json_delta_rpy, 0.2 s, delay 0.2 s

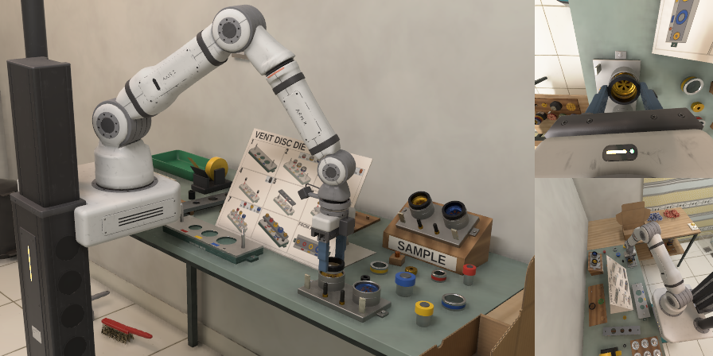R 277 -514 74, 0 1 -100, 99 15 0, 56. Base. Camera -839 -1476 740, 65 69 -30, 73 -68 2

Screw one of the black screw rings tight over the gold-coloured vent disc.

{"arm": {"position": {"x": 0.2, "y": 0.0, "z": -1.5}, "grip": 0.47}}
